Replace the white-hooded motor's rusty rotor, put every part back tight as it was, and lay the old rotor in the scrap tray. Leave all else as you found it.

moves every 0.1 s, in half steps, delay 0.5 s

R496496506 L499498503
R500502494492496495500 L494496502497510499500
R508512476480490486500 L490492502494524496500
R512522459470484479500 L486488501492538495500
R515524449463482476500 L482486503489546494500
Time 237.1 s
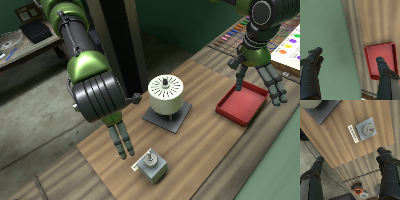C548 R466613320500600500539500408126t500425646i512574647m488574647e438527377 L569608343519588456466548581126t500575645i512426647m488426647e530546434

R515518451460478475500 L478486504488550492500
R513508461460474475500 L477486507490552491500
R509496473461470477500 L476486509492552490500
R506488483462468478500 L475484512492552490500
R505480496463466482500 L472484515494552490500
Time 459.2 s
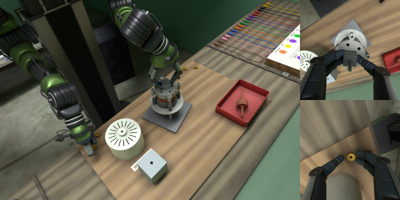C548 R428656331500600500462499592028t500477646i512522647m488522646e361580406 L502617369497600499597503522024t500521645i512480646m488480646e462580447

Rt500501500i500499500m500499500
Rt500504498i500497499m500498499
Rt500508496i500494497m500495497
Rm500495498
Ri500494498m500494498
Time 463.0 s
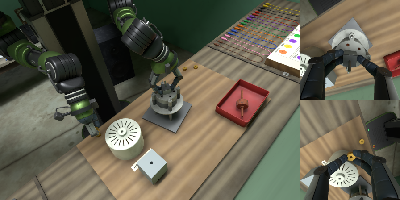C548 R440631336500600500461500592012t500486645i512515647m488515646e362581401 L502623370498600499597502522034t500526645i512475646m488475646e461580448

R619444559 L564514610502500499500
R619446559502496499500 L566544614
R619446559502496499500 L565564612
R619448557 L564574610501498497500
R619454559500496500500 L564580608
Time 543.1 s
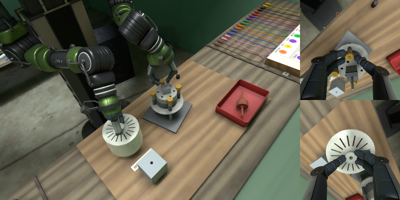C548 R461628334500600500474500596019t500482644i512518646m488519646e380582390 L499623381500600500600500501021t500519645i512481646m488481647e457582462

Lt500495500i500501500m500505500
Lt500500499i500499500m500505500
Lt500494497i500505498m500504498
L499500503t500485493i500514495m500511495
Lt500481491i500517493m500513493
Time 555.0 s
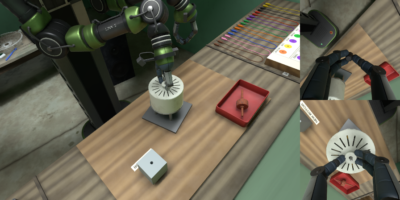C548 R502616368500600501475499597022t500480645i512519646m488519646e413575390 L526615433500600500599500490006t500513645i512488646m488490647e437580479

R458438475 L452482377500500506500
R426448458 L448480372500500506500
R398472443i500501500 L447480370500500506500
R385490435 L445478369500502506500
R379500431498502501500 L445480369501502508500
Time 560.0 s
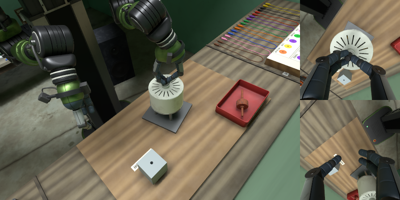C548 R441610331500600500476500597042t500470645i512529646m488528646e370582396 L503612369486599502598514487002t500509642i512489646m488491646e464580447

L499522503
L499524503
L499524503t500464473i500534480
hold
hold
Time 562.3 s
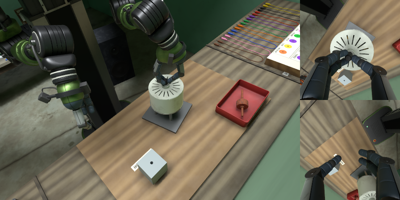C548 R441610331500600500476500597042t500470645i512529646m488528646e370582396 L503612369484599503598517488007t500512643i512486647m488490647e464579446

L575490615499498492500m500501501
L581504625498498490500
L582510627498496490500
L582514629500496489500
L582514627500496489500
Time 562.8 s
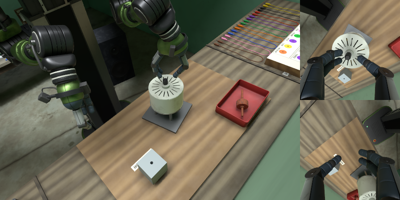C548 R440610331500600500476500597042t500470645i512529646m488528646e370582396 L505606373485599502598515488040t500529645i512473647m488471646e465580447

L582514627499498487500
L580514628499498487500
L579512626499498487500
L570512614500496489500
L558508593
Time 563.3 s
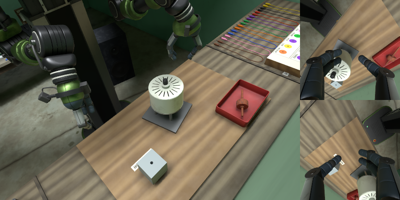C548 R441610332500600500476500597042t500470645i512529646m488528646e370582396 L521606396490600501599510490040t500529645i512472647m488472647e461582461

L539506562502498493500
hold
hold
hold
hold
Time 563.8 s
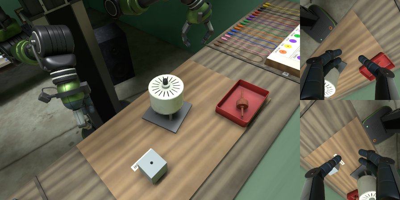C548 R441610332500600500476500597042t500470645i512529646m488528646e370582396 L537609420497600500600503491040t500529645i512472647m488472647e455582469

hold
hold
L498498501
hold
hold
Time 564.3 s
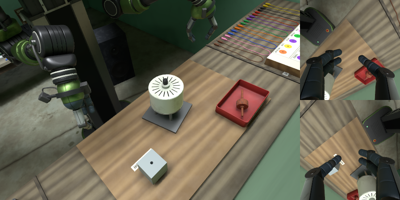C548 R441610331500600500476500597042t500470645i512529646m488528646e370582396 L542610428500600500600500492040t500529645i512472647m488472647e454582469

hold
hold
hold
hold
hold
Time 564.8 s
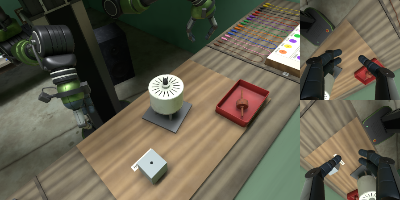C548 R441610332500600500476500597042t500470645i512529646m488528646e370582396 L542610428500600501600500492040t500529645i512472647m488472647e453582469

hold
hold
hold
hold
hold
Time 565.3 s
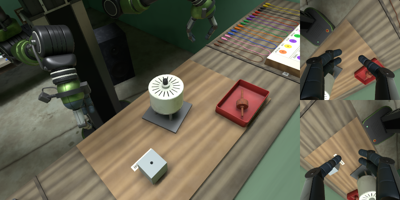C548 R441610331500600500476500597042t500470645i512529646m488528646e370582396 L542610428500600501600500492040t500529645i512472647m488472647e453582469

done
